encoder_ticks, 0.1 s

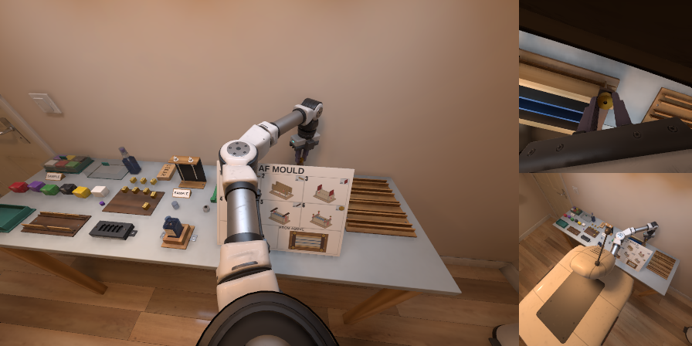R joints -20 95 91 60 85 92 110, 888 -111 990, 0 1 -100, 51 -86 -1, 24. Torso joints 690. Base. Camera 252 8 1487, 73 7 -68, 10 -100 0
1818,3130,3087,2730,3018,3091,3296,24,690,0,0,2048

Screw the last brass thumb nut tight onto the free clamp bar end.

1822,3127,3083,2724,3022,3098,3612,0,690,0,0,2048
